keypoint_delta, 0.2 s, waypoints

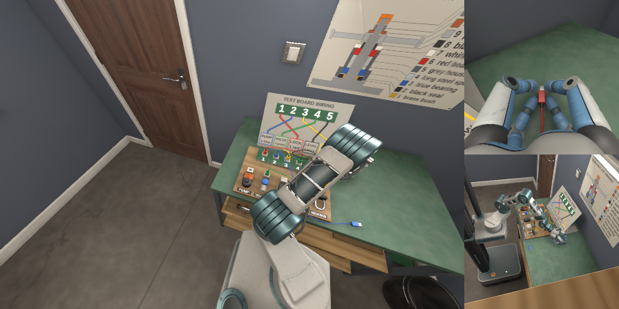R 634 677 462, 72 55 42, 1 59 -81, 28, tips 0 -23 157, 21 0 157, 0 23 157, -24 0 157. Base. Head 20 52. Camera 707, 0 79 61, 100 0 0

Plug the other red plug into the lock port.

R499501500500504495500497505t500504500i498500500m500496500r504500500 B500500500
